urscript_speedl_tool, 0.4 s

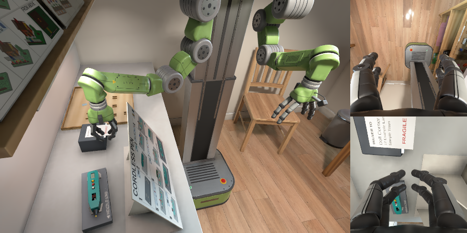R -259 595 590, 1 100 0, 96 0 29, 12, tips 19 -14 147, 18 14 147, -18 14 147, -18 -13 147. L 518 496 642, 0 100 1, -97 0 -24, 126, tips 18 74 147, 18 -74 147, -18 -74 147, -18 74 147. Base. Camera 734, 3 63 78, 100 -5 0

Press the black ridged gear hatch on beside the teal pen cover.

speedl(in_tool([0.004, 0.000, -0.001, 0.00, 0.00, 0.00]), a=5) # right
rq_move(232) # right
set_thumb([0.000, 0.000, 0.000]) # right
set_index([0.000, 0.000, 0.000]) # right
set_middle([0.000, 0.000, 0.000]) # right
set_ring([0.000, 0.000, 0.000]) # right
speedl(in_tool([-0.004, 0.000, -0.002, 0.00, 0.00, 0.00]), a=5) # left
rq_move(0) # left
set_thumb([0.000, 0.000, 0.000]) # left
set_index([0.000, 0.000, 0.000]) # left
set_middle([0.000, 0.000, 0.000]) # left
set_ring([0.000, 0.000, 0.000]) # left
set_base([-0.145, 0.002, -0.005])
